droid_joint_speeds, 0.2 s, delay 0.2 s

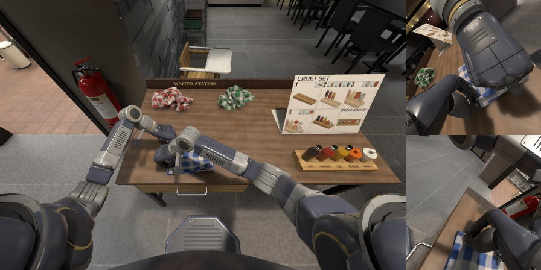R joints -2 39 -63 81 48 -65 -23, 376 162 836, 0 -1 -100, 9 100 -1, 0, tips 14 36 125, 25 49 125, 6 52 127, -10 43 56, -22 42 51. L joints 43 39 -57 76 68 -88 -72, 481 163 836, 0 0 -100, -6 100 0, 0, tips 16 -37 124, 23 -52 125, 6 -51 125, -10 -43 56, -22 -42 51. Torso joints 600. Base. Head 0 54. Camera 107 1 1452, 58 0 -81, 0 -100 0

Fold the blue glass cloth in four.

[-0.02, 0.01, 0.00, -0.03, 0.00, 0.02, 0.01, 1.00, 0.000, 0.000, 0.000, 0.000, 0.000, 0.000, 0.000, 0.000, 0.000, 0.000, 0.000, 0.000, 0.000, 0.000, 0.000, 0.01, -0.01, 0.00, -0.03, 0.00, 0.00, -0.04, 1.00, 0.000, 0.000, 0.000, 0.000, 0.000, 0.000, 0.000, 0.000, 0.000, 0.000, 0.000, 0.000, 0.000, 0.000, 0.000, 0.000, 0.000, 0.000, 0.00, 0.00, 0.00]
